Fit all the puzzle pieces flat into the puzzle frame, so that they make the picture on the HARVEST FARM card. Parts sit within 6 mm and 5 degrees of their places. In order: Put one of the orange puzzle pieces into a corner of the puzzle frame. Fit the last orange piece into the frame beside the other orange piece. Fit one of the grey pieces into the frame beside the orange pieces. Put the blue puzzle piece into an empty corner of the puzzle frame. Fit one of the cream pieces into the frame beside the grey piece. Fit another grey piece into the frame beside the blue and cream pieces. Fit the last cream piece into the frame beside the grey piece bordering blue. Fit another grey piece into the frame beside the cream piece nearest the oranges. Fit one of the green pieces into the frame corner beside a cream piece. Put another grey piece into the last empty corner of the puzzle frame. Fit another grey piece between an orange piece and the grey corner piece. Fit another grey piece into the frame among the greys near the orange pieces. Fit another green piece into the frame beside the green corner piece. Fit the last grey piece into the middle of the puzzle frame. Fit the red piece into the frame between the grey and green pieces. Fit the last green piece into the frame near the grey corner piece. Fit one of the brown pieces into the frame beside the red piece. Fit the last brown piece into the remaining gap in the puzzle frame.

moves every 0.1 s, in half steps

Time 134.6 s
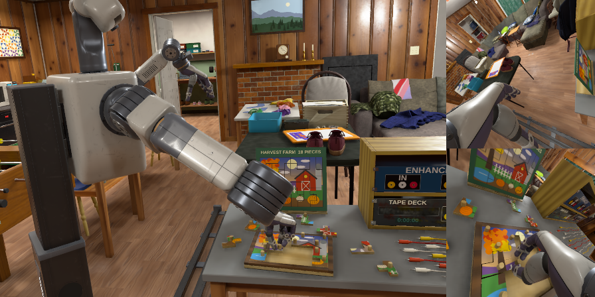C514 R538639504502600505579496562018t515530625i524562626m506563625r490540561l478540556e519560409 L475538629500600500419500441096t515512623i521394624m504394625r487393622l472396602e387535629

R464472522r500501503l500500502
R441482536497500500500t500501500r500500502
R420494548496500501500r500500502e506542547
R410498554496500501500l501500502
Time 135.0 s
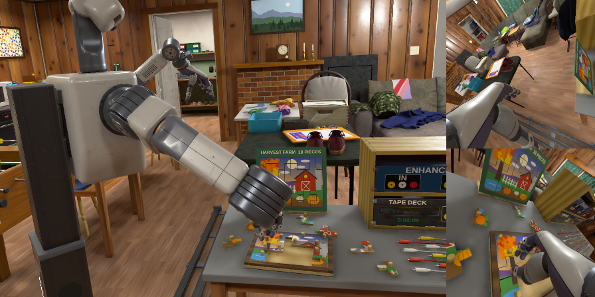C514 R526635510502600503579497562018t515530625i524563626m507563625r490540565l478540558e519565414 L475538629500600500419500441096t515512623i521394624m504394625r487393622l472396602e387535629

R405500558497500503500r500500501
R404500557497500503500
R416500549496500501500l500499501
R431500539e490542560
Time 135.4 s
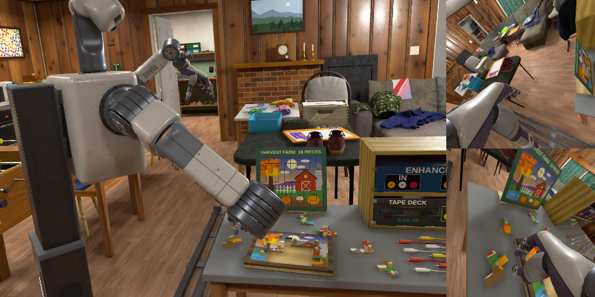C514 R507635522500600501579499562017t515531625i524563626m507563625r490540566l479540559e517578428 L475538629500600500419500441096t515512623i521394624m504394625r487393622l472396602e387535629

R456504526498498501500
R480510514
R494516502l501500500
R497518500
